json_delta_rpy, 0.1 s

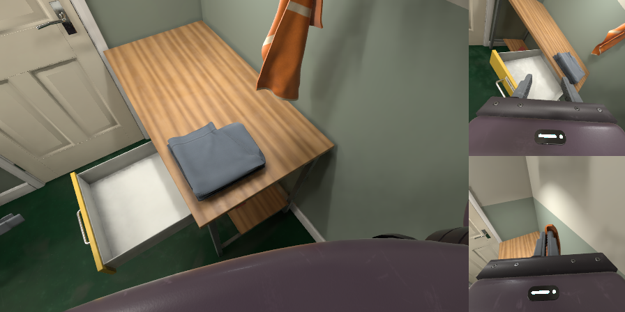R 672 -317 1504, 97 -6 -22, -6 -100 0, 3. L 419 462 1022, 66 -64 -40, -39 -74 54, 60. Base. Head -14 57. Camera 122 -16 1576, 52 -14 -84, -25 -97 0

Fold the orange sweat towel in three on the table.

{"right": {"grip": 0.02}}
